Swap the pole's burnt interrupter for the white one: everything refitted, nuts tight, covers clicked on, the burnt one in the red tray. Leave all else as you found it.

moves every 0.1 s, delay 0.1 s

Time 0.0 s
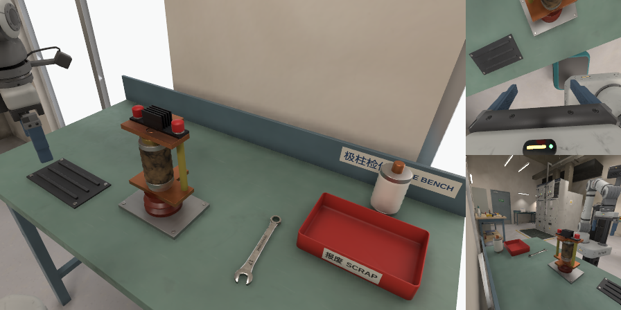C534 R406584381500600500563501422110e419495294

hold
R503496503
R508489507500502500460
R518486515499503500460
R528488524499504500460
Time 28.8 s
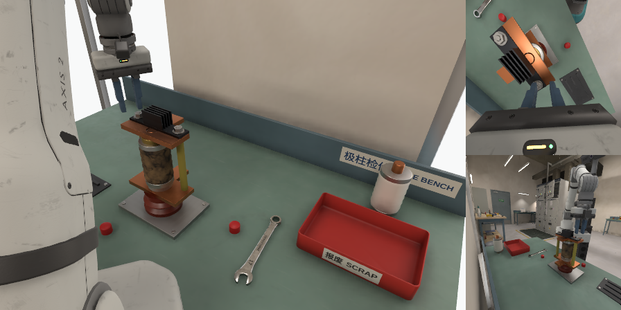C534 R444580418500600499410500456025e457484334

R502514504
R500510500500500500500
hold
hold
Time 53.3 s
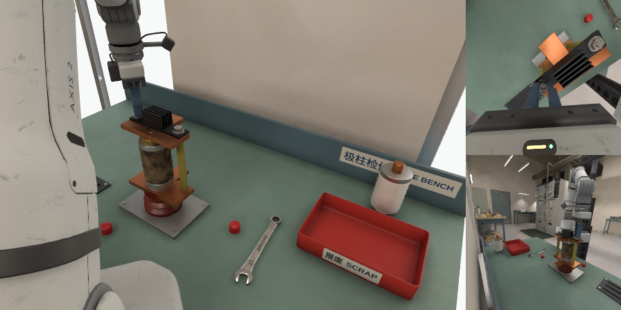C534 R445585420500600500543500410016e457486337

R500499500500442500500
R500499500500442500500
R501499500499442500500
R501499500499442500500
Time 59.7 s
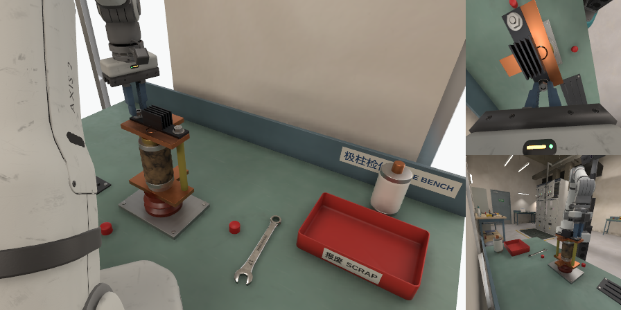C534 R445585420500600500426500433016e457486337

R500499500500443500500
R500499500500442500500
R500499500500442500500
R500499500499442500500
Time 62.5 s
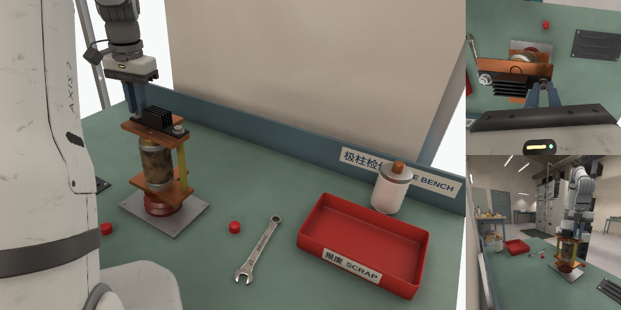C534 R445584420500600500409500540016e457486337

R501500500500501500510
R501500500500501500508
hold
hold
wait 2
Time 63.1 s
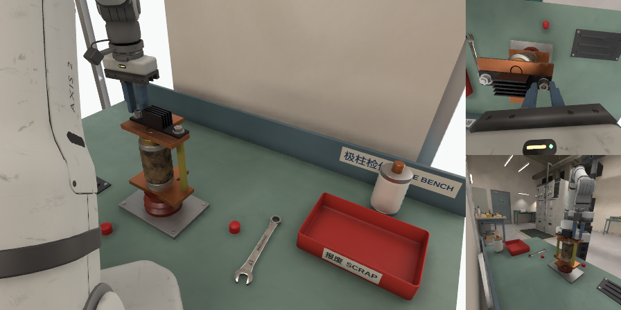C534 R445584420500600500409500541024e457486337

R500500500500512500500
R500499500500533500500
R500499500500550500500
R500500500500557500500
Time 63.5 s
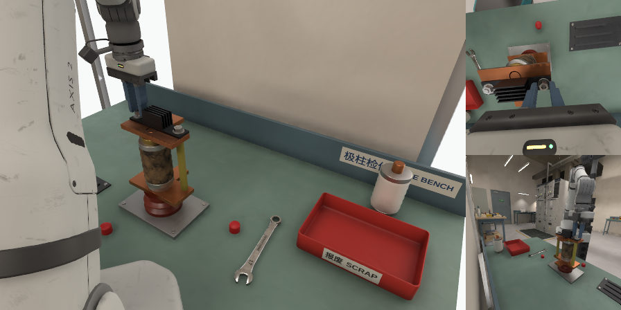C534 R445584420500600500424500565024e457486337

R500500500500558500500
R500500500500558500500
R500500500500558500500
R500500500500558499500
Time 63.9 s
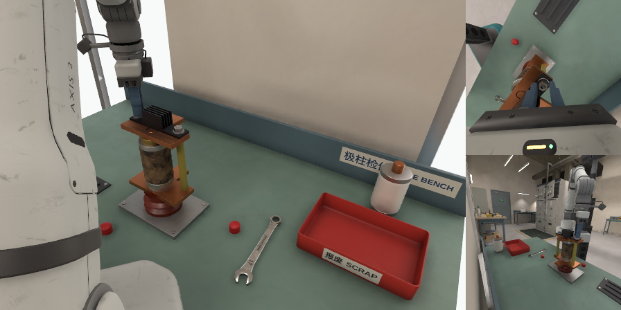C534 R445584420500600500494500600024e458486337

R500500500500558499500
R499500500500558500500
R500500499500558500500
R500499499500558500500
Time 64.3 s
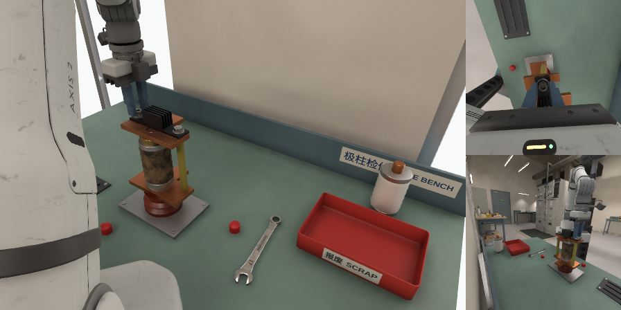C534 R445584421500600500568500573024e457486337

R500499500500558499500
R500500500500558499500
R500500500500558500500
R500500500501558500500
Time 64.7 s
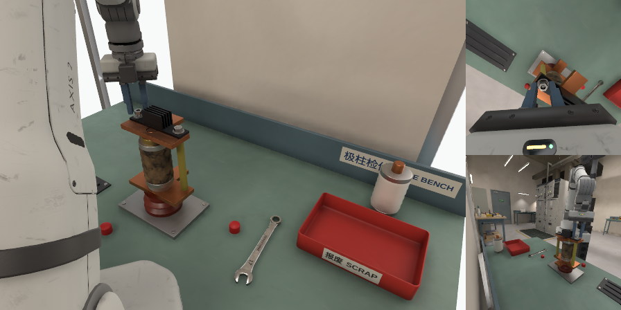C534 R445584420500600500600500502024e457486337

R500500500501558500500
R500500500500558500500
R500500500500558500500
R500500500500558500500
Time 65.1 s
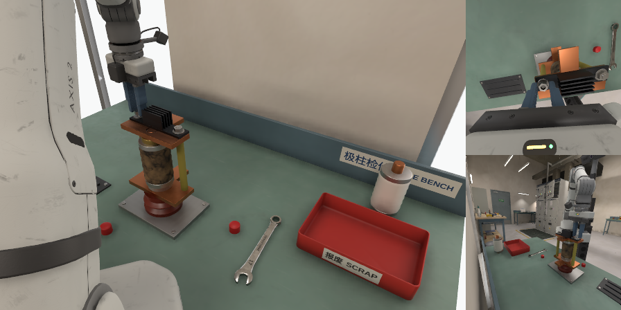C534 R445584420500600500571500429024e457486337

R500500500500558499500
R500499500500558499500
R500500500500558500500
R500500500501558500500
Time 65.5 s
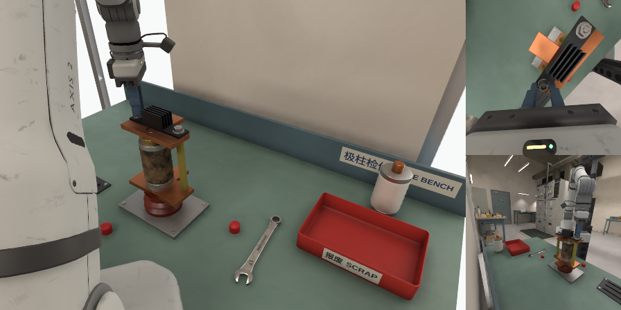C534 R445584421500600500498500400024e457486338

R500500500501558500500
R500499500500558500500
R500499500500546500500
R500500500500525500500
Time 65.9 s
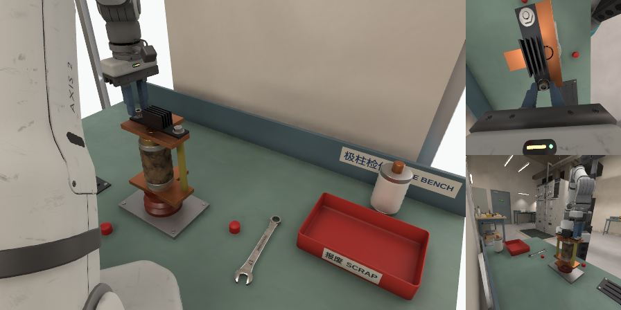C534 R445584420500600500427500432024e458486337

hold
hold
R500500500500500500476
hold
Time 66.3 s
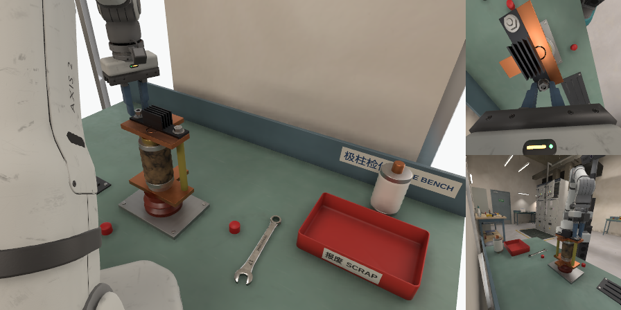C534 R445584420500600500419500442024e458486337

hold
hold
hold
hold
R501499500500487500500
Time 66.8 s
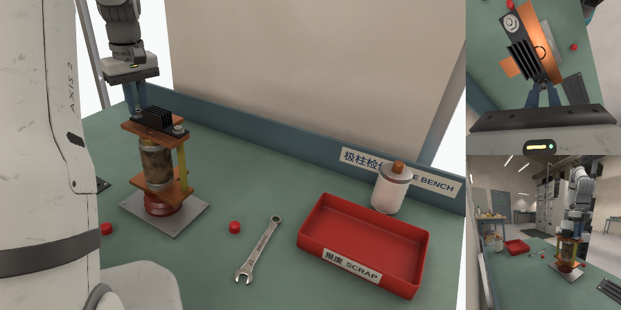C534 R445584420500600500419500442016e458486337

R501499500500466500500
R501499500500449500500
R501499500500443500500
R501499500500442500500
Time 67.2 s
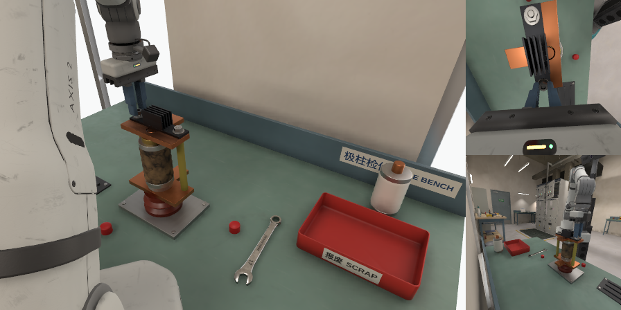C534 R445584420500600500447500415016e457486337

R501499500500442500500
R501499500500441500500
R501499500500441500500
R501499500500441500500
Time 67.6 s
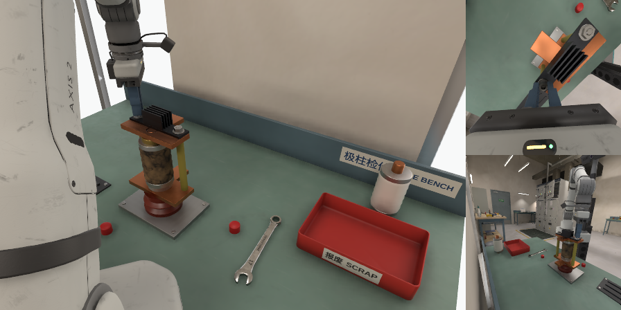C534 R445584420500600500524500403016e457486337

R501499500499442500500
R501499500499442500500
R501499500500442500500
R501499500500441500500
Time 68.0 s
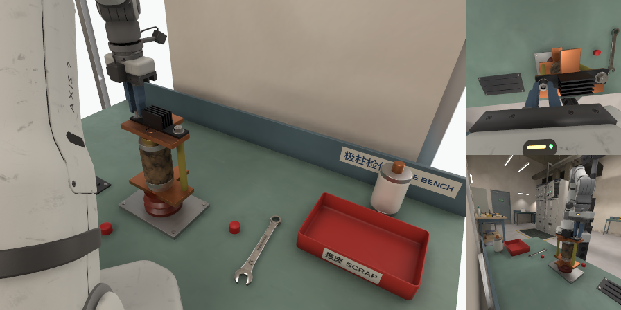C534 R445584420500600500587500450016e457486337

R501499500500441500500
R501499500500442500500
R501499500500442500500
R501499500500442500500
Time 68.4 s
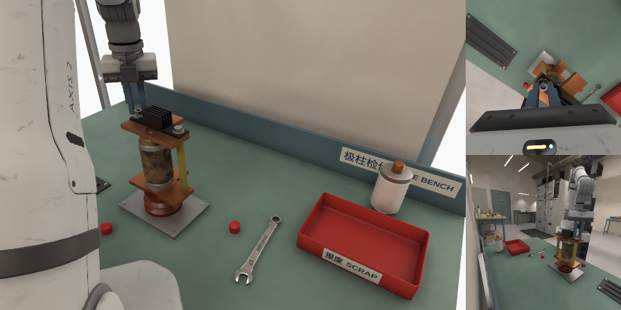C534 R445584420500600500596500528016e457486337

R501499500499442500500
R501499500499442500500
R500499500500442500500
R500499500500442500500
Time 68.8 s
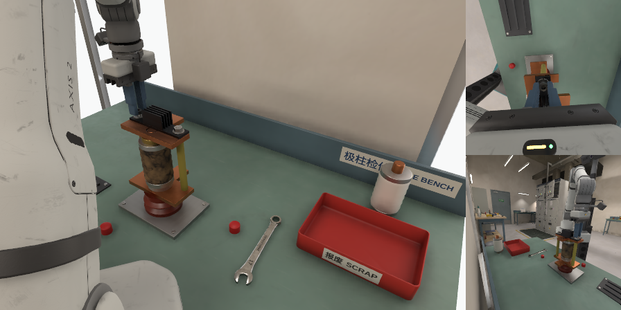C534 R445584420500600500546500589016e457486337

R500499500500442500500
R500499500500442500500
R500499500499442501500
R500499500499442501500
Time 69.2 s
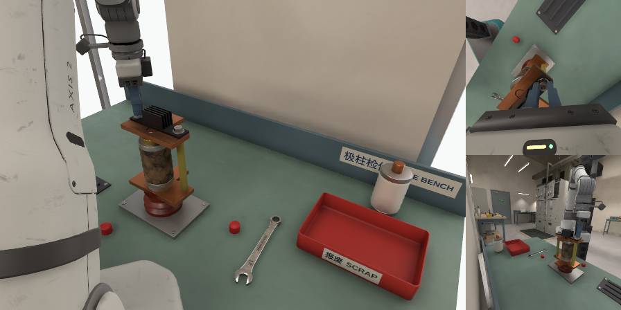C534 R445584420500600500468500595016e457486337

R500499500500442500500
R500497500500454500500
R501496500500475500500
R501495500
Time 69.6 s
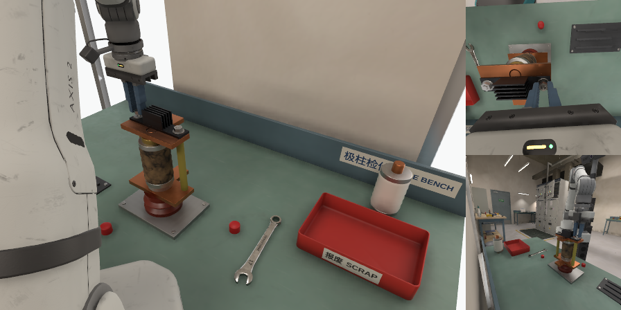C534 R445584420500600500412500547016e457486337

hold
hold
hold
R496494499500505500500
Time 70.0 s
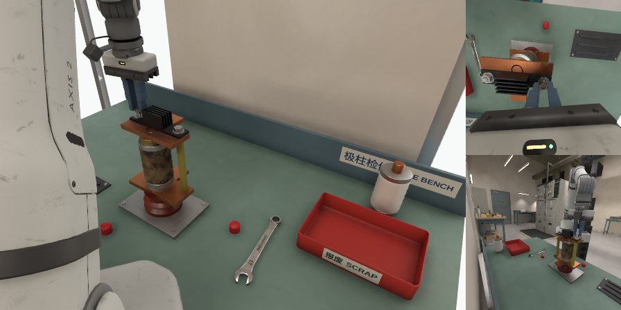C534 R445583421500600500409500541016e458486337

R491490497500512500500
R480496494500523500500
R472507491500533500500
R467518490500539500500
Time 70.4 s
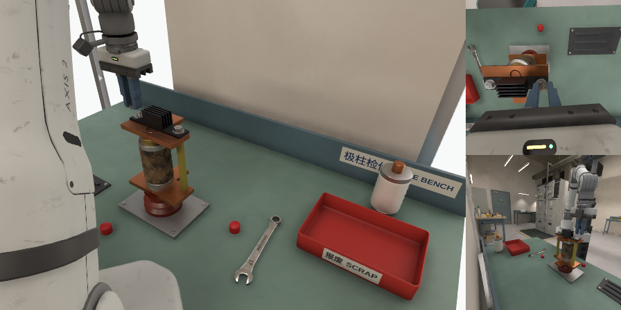C534 R442580419500600500416500555016e456485335

R467522489500541500500
R469525489500542500500
R472527490500542500500
R475530491500542500500
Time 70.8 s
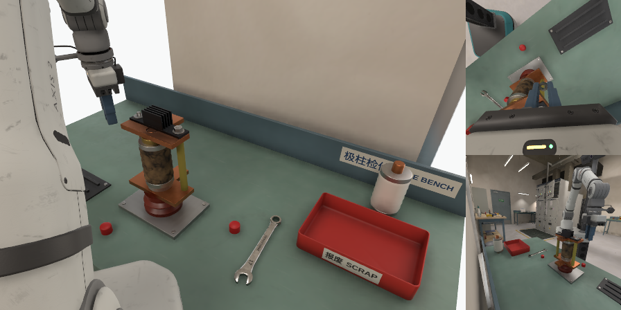C534 R429589415500600500458500591016e450486336

R478533490500542500500
R481534490500542500500
R485536490501542500500
R489537491501541500500
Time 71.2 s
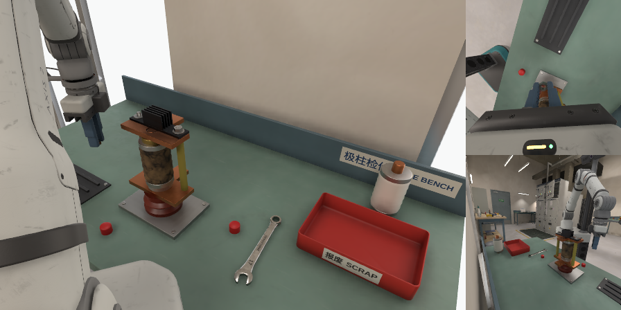C534 R420602411500600500515500599016e445490339

R492539490500541500500
R494539490500542500500
R496539489500542500500
R497538489500542500500
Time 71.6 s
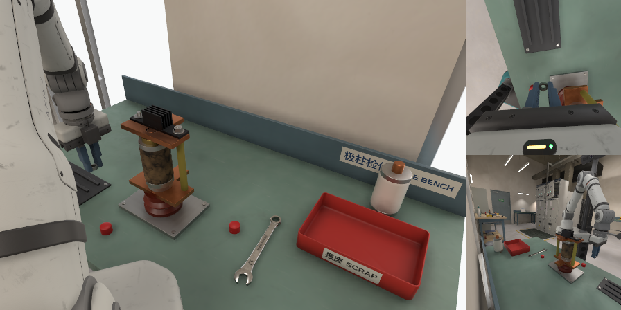C534 R416617407500600500567500574016e440496343

R497538489500542500500
R497539489501542500500
R496538489501540500500
R497534491500536500500
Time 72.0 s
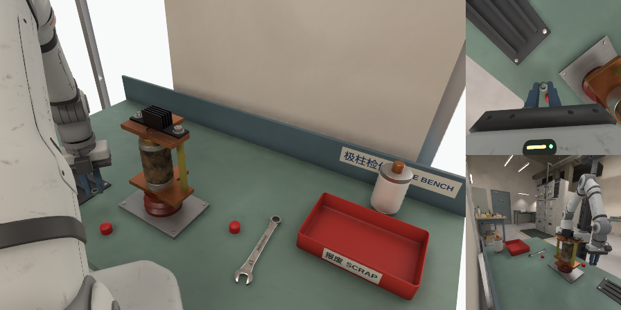C534 R415633403500600500597500525016e437502349

R497529494500529500500
R498523497500517500500
R499517498
R500509500
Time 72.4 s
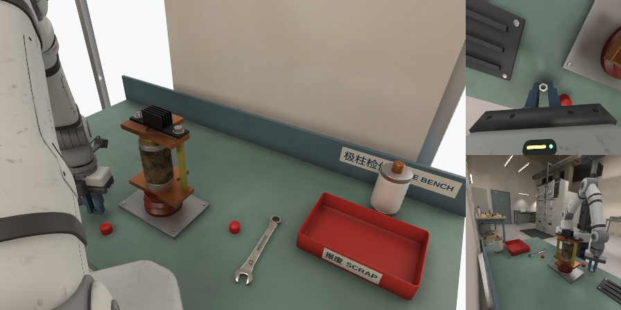C534 R414646400500600500599500485016e434510353

R501503500
hold
hold
R500500500500500500511
hold
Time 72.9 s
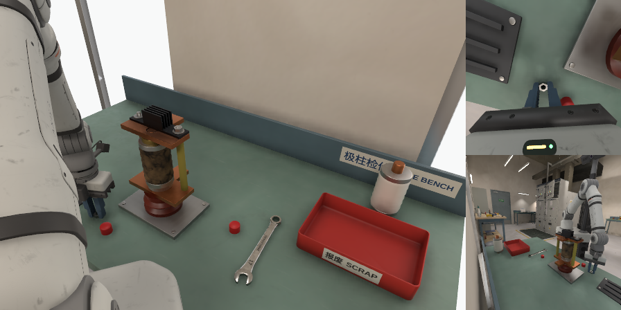C534 R414648400500600500599500484016e433511354

hold
hold
hold
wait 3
R502489499500505500500
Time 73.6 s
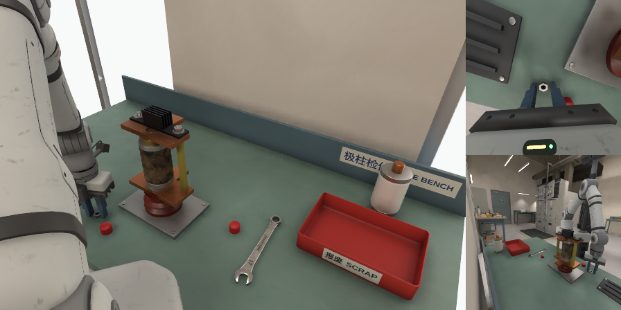C534 R413648400500600500599500484027e433511354

R505477499500512500500
R513463496500523500500
R520457493500533500497
R524452489500540500500
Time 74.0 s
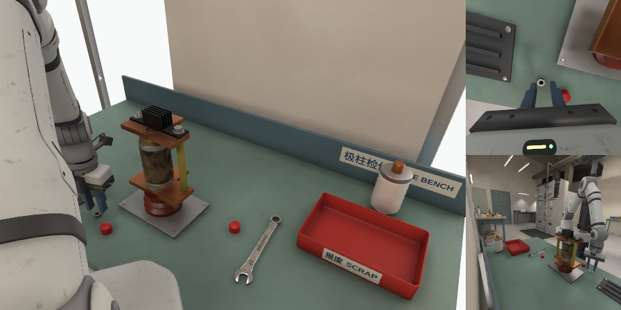C534 R416640399500600500595500469027e436505350

R526452486500542500500
R526452485500542499500
R527453485500542499500
R527453485500542499500
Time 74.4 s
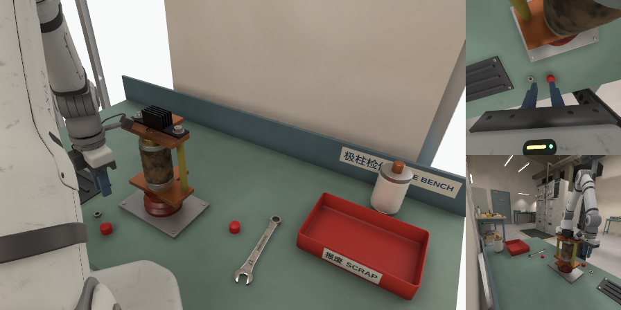C534 R426621394500600500563501422024e445490339

R529454485499543500500
R531454489499543500500
R533455493500542500500
R536458499500542499500
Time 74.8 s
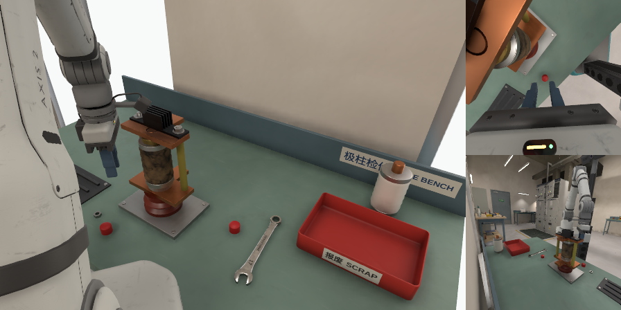C534 R438602389500600500509500400024e454478325

R539461505500542499500
R542467514499542500500
R544472520500542500500
R543480525500541499500
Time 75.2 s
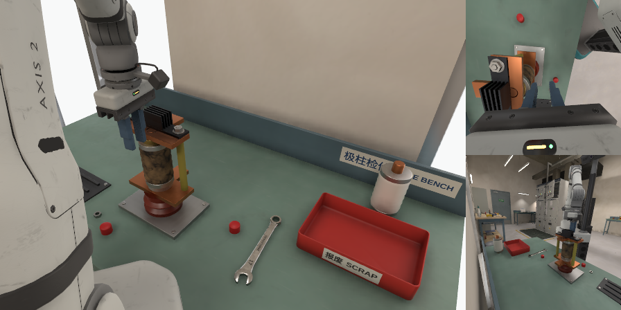C534 R453586391500600500452500412024e462473316

R540488527500539499500
R530500523500531499500
R520508517500521500500
R508513508500510500500
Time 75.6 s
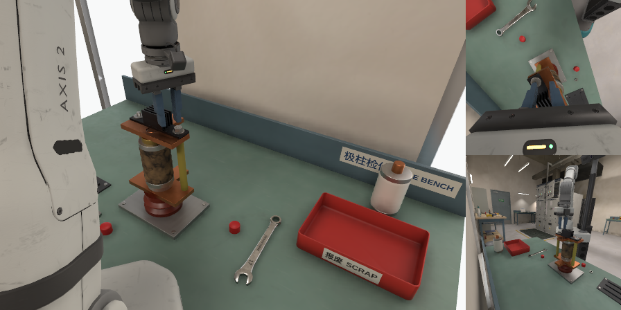C534 R469580401500600500414500449024e467475321

R503514502
R500510500
hold
hold
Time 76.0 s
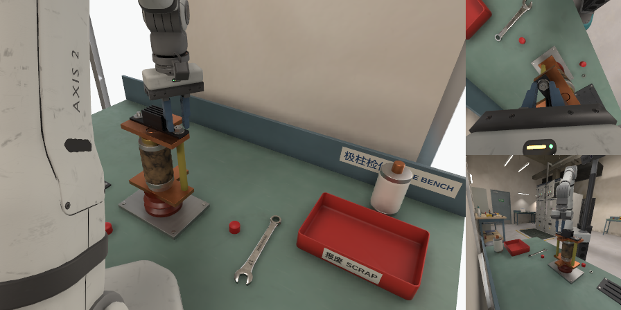C534 R471585403500600500410500457024e468477325

hold
hold
R500501499500500500476
hold
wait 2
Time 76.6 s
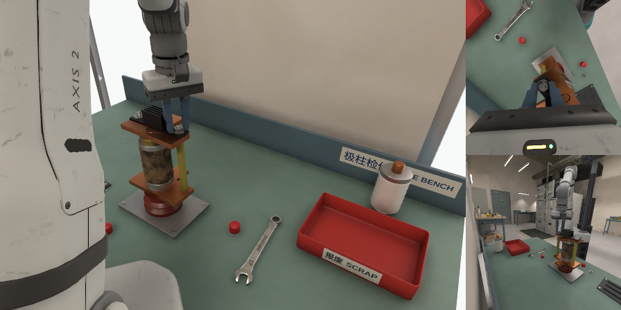C534 R471586403500600500410500456020e468477325

hold
hold
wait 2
R499500500500489500500
R499500500500477500500
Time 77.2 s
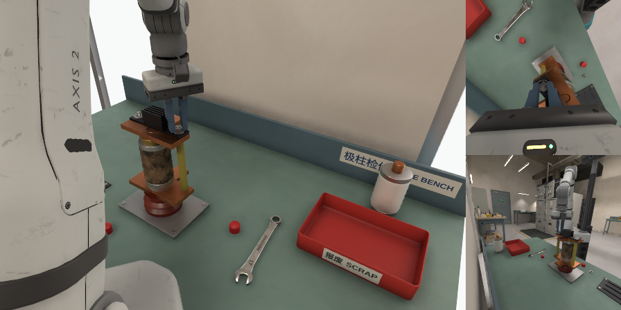C534 R471586403500600500410500456016e468477325

R499500500500470500500
R499500500500472500500
R499500500500481500500
hold
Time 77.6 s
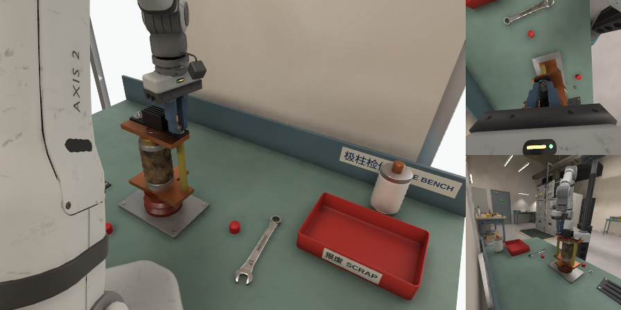C534 R471586403500600500433500426016e468477325

hold
hold
R499500500500477500500
R499500500500454500500
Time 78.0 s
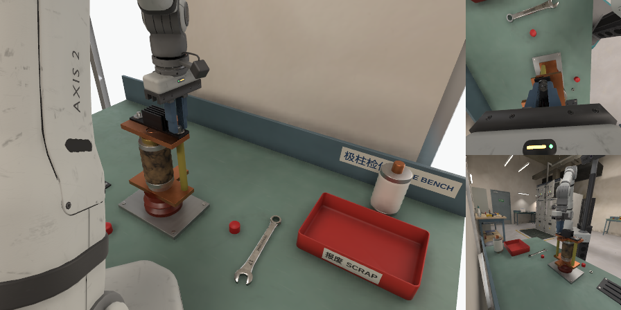C534 R471586403500600500437500422016e468477325

R499500500500441500500
R499500500500440500500
R499500500499440500500
R499500500499440500500
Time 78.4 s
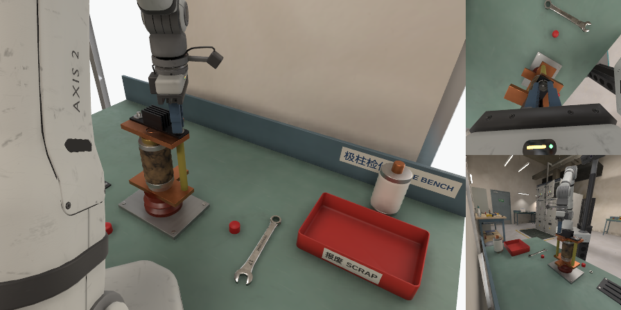C534 R471586403500600500511500401016e468477325

R499499500499440501500
R499499500499439501500
R499499500499439501500
R499499500500440500500
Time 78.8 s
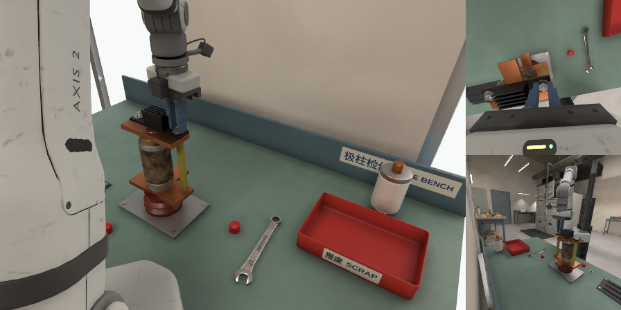C534 R471586403500600500581500442016e468477325

R499499500500440500500
R500499500500440501500
R500499500500440501500
R500500500499440500500
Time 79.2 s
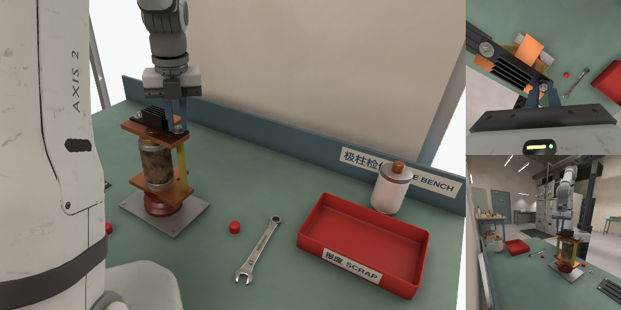C534 R471586403500600500598500521016e468477325

R500500500500440500500
R500500500500440500500
R500500500500440500500
R500500500500440500500
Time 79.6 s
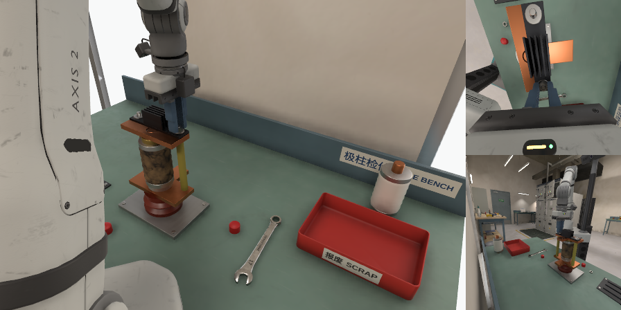C534 R471586403500600500550500586016e468477325

R500500500499441500500
R500500500499440500500
R500500500499440501500
R500500500500440501500
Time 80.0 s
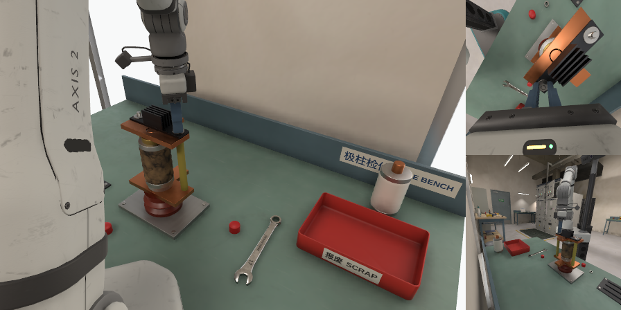C534 R471585403500600500470500595016e468477325

R500500500500440501500
R500500500500444500500
R500500500500463500500
hold
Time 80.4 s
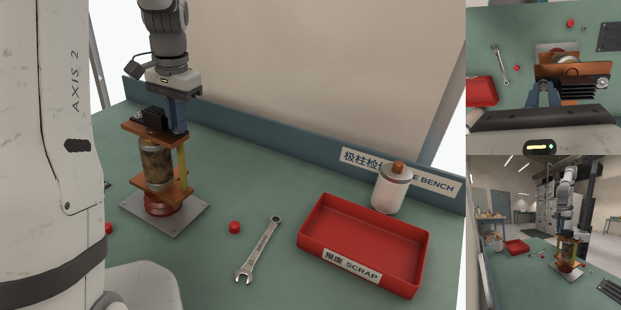C534 R471585403500600500411500546016e468477325

hold
R500500500500500500500
hold
R500500500500500500510
R500500500500500500508
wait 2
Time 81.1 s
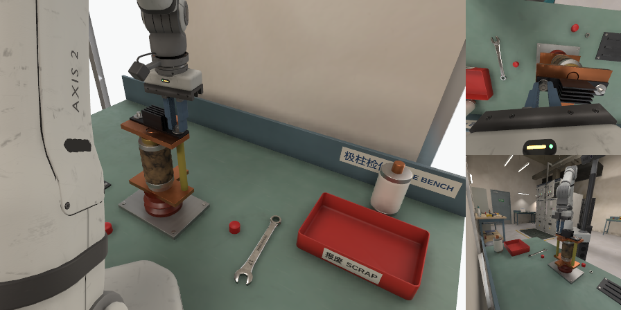C534 R471585403500600500409500541018e468477325

hold
hold
R500499500500512500500
R500499500500533500500
R500500500500551500500
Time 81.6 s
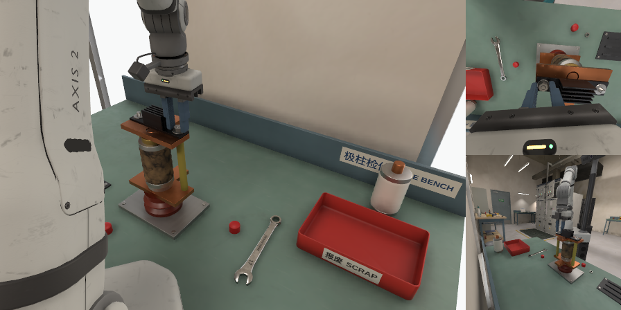C534 R471585403500600500411500545024e468477325

R500500500500557500500
R500500500500558500500
R500500500500558499500
R500500500500558499500
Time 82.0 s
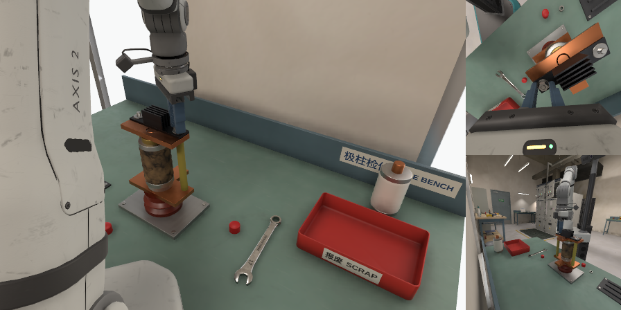C534 R471585403500600500465500594024e468477325

R499500500500558500500
R500500500500558500500
R500500500500558500500
R500500500500558499500
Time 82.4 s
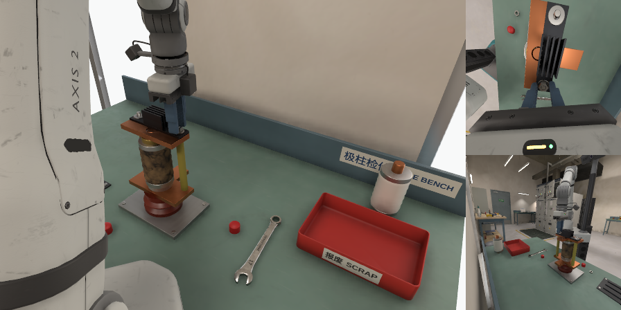C534 R471585403500600500543500590024e468477325

R500499500500558499500
R500499500500558500500
R500500500501558500500
R500500500500558500500
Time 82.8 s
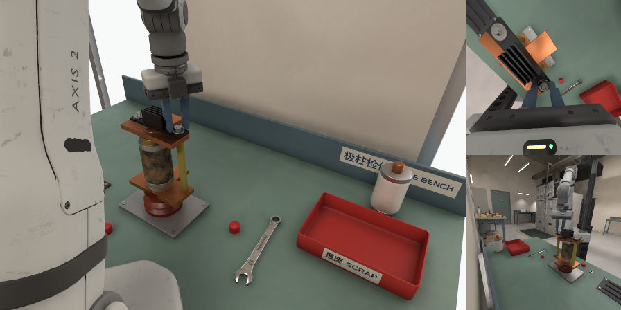C534 R471585403500600500595500531024e468477325

R500500499500558500500
R500500500500558500500
R500500500500558499500
R500500500500558499500
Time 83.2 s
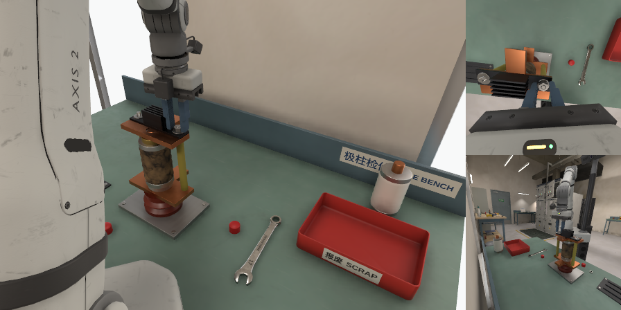C534 R471585403500600500588500453024e468477325

R500500500500558500500
R500500500501558500500
R500499500501558500500
R500500500500558500500
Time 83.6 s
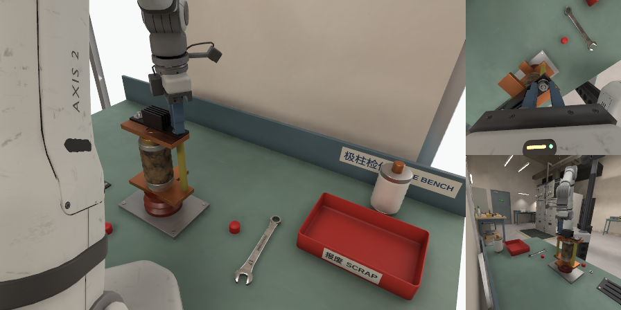C534 R471585403500600500527500404024e468477325

R500500500500558500500
R500500500500558500500
R500499500500558499500
R500499499500546499500
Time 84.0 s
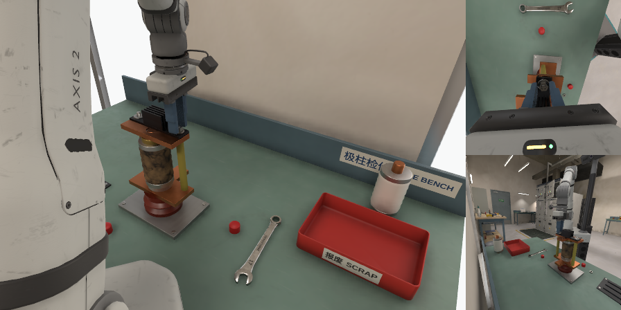C534 R471585403500600500450500414024e468477325

R500500500500524500500
R500500500500507500500
hold
R500500500500500500476
